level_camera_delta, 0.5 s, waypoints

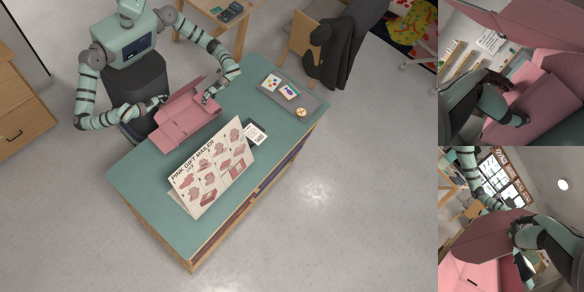R -210 1264 863, 48 83 27, 66 -55 52, 0, tips 28 66 79, 24 92 102, 5 34 54. L 11 1346 961, -31 89 -33, 62 46 64, 59, tips 13 -4 104, 18 -76 105, 3 -76 105. Base. Camera 2239, 5 89 46, 100 -5 0

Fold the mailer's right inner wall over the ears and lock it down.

R502502499500501500500t500500501i499506498m500501500 L499501499500500501495t499498501i500501500m502505501 B500500500
